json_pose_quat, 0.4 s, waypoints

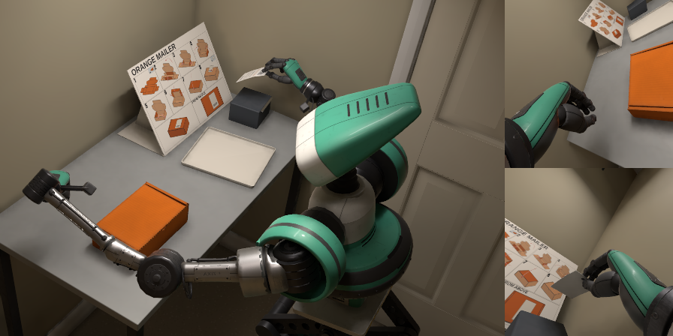R 573 -590 999, 93 0 -36, 36 0 93, 0, tips 15 43 124, 24 53 125, 6 53 125, -10 42 56, -22 42 51. L 684 271 969, 8 -13 -99, -55 82 -15, 5, tips 15 -37 124, 21 -57 126, 4 -57 126, -12 -57 122, -28 -60 109. Base. Camera -230 1159 2158, 32 -70 -64, -86 -50 12
{"right": {"position": [0.573, -0.590, 0.999], "rotation": [0.398, 0.583, 0.584, 0.401], "gripper": 0.000, "thumb": [0.015, 0.043, 0.124], "index": [0.024, 0.053, 0.125], "middle": [0.006, 0.053, 0.125], "ring": [-0.010, 0.042, 0.056], "little": [-0.022, 0.042, 0.051]}, "left": {"position": [0.684, 0.271, 0.969], "rotation": [0.017, -0.292, 0.953, -0.076], "gripper": 0.005, "thumb": [0.015, -0.037, 0.124], "index": [0.021, -0.057, 0.126], "middle": [0.004, -0.057, 0.126], "ring": [-0.012, -0.057, 0.122], "little": [-0.028, -0.060, 0.109]}, "base": [0.000, 0.000, 0.000]}

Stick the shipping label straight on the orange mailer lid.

{"right": {"position": [0.573, -0.586, 0.999], "rotation": [0.398, 0.583, 0.583, 0.402], "thumb": [0.016, 0.058, 0.118], "index": [0.022, 0.046, 0.122], "middle": [0.005, 0.046, 0.121], "ring": [-0.010, 0.042, 0.057], "little": [-0.021, 0.042, 0.050]}, "left": {"thumb": [0.015, -0.037, 0.125]}}
